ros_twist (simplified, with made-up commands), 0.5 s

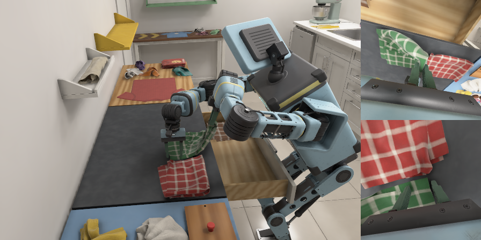R 613 61 821, 0 18 -98, 100 1 0, 53. L 436 43 973, 31 0 -95, 0 100 -1, 10. Base. Camera 629 1204 1600, -4 -88 -46, -100 7 -4

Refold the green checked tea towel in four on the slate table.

right_twist: {linear: {x: 0.000, y: 0.002, z: -0.015}, angular: {x: 0.00, y: 0.00, z: 0.00}}
right_gripper: {position: 0.053}
left_twist: {linear: {x: 0.000, y: 0.000, z: 0.000}, angular: {x: 0.00, y: 0.00, z: 0.00}}
left_gripper: {position: 0.005}
cmd_vel: {linear: {x: 0.000, y: 0.000}, angular: {z: 0.000}}
